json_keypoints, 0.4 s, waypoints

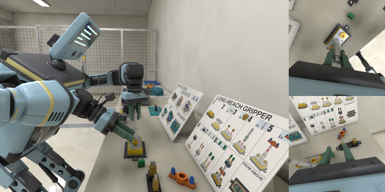R 544 -257 160, 82 7 -57, 8 -100 -1, 36. L 534 -77 165, 0 0 -100, -81 -58 0, 21. Base. Camera 632 -780 407, -8 98 -20, 100 8 1
{"right": {"points": [445.7, -265.5, 228.7, 541.7, -229.0, 160.5, 546.1, -285.0, 160.0]}, "left": {"points": [533.5, -76.8, 284.7, 516.8, -89.0, 164.7, 550.3, -65.0, 164.6]}, "base": [0.0, 0.0, 0.000]}

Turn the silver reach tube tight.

{"right": {"points": [445.9, -265.3, 228.7, 541.9, -228.9, 160.5, 546.3, -284.8, 160.0]}, "left": {"points": [533.4, -76.9, 284.6, 511.5, -93.4, 164.4, 557.4, -60.4, 164.9]}, "base": [-0.1, 0.0, 0.000]}
